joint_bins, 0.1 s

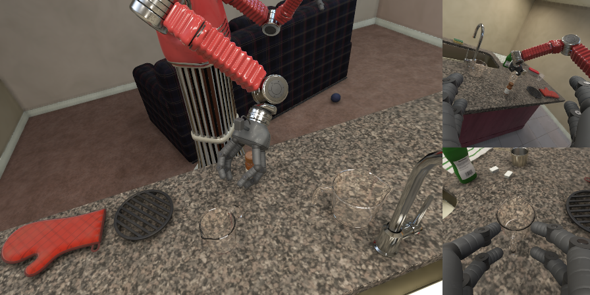R joints -56 126 15 90 -108 79 49, 423 -672 1068, -18 -75 -63, -97 23 0, 36, tips 18 -26 147, 18 26 146, -18 26 146, -18 -26 146. L joints 35 26 -14 116 -77 68 -98, 455 41 1302, 8 -99 -7, -89 -10 44, 126, tips 18 74 147, 18 -74 147, -18 -74 147, -18 74 147. Torso joints 572. Camera 643 -1093 1574, -38 66 -64, 91 39 -15

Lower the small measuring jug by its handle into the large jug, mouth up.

120 138 125 118 140 125 132 74 128 128 128 128 128 128 128 128 128 128 128 128 128 128 128 128 128 128 128 255 128 128 128 128 128 128 128 128 128 128 128 128 127
